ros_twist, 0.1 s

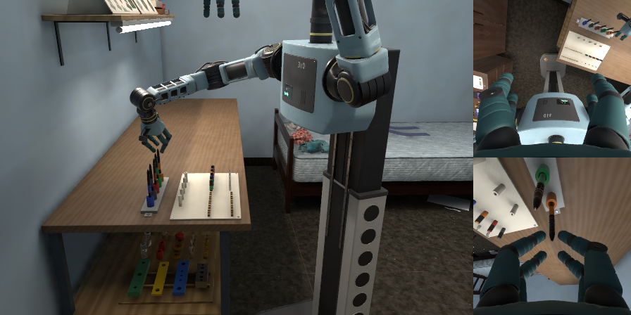R 466 -429 142, -24 -35 -90, 83 -55 0, 17, tips 18 -17 131, 19 16 131, -19 17 131, -19 -17 131. L 348 17 620, 0 0 -100, 0 -100 0, 112, tips 19 66 131, 19 -66 131, -19 -66 131, -19 66 131. Base. Camera 635 983 614, -30 -89 -35, -95 32 0

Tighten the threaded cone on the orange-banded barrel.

right_twist: {linear: {x: 0.025, y: 0.000, z: -0.001}, angular: {x: 0.02, y: 0.00, z: 1.72}}
right_gripper: {position: 0.017}
right_thumb: {thumb_x: 0.000, thumb_y: 0.000, thumb_z: 0.000}
right_index: {index_x: 0.000, index_y: 0.000, index_z: 0.000}
right_middle: {middle_x: 0.000, middle_y: 0.000, middle_z: 0.000}
right_ring: {ring_x: 0.000, ring_y: 0.000, ring_z: 0.000}
left_twist: {linear: {x: 0.000, y: 0.000, z: 0.000}, angular: {x: 0.00, y: 0.00, z: 0.00}}
left_gripper: {position: 0.112}
left_thumb: {thumb_x: 0.000, thumb_y: 0.000, thumb_z: 0.000}
left_index: {index_x: 0.000, index_y: 0.000, index_z: 0.000}
left_middle: {middle_x: 0.000, middle_y: 0.000, middle_z: 0.000}
left_ring: {ring_x: 0.000, ring_y: 0.000, ring_z: 0.000}
cmd_vel: {linear: {x: 0.000, y: 0.000}, angular: {z: 0.00}}
